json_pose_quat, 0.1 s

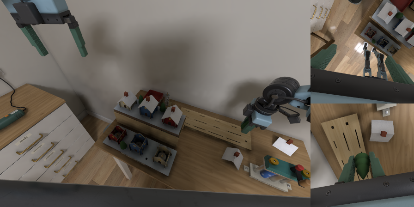R 444 -370 957, 1 0 -100, -92 38 -1, 31. L 471 287 1261, 0 0 -100, 0 -100 0, 110. Base. Camera 130 4 1414, 69 3 -72, 5 -100 0
{"right": {"position": [0.444, -0.370, 0.957], "rotation": [0.003, -0.555, 0.832, -0.004], "gripper": 0.031}, "left": {"position": [0.471, 0.287, 1.261], "rotation": [0.001, 1.000, 0.000, 0.002], "gripper": 0.110}, "base": [0.000, 0.000, 0.000]}

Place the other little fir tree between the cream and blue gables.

{"right": {"position": [0.419, -0.323, 0.958], "rotation": [0.004, -0.555, 0.832, 0.000], "gripper": 0.025}}
